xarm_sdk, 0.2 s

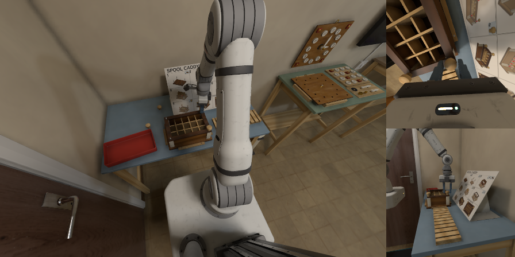R 528 -64 116, -2 1 -100, 96 -28 -2, 36. Base. Camera -7 132 738, 54 -15 -83, -26 -97 0
arm.set_servo_cartesian([528.3, -64.3, 116.4, -178.9, -0.1, 73.9])
arm.set_gripper_position(275)
base.move(0.0, 0.0, 0.0)

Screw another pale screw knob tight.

arm.set_servo_cartesian([528.3, -64.3, 116.7, -179.4, -0.2, 103.4])
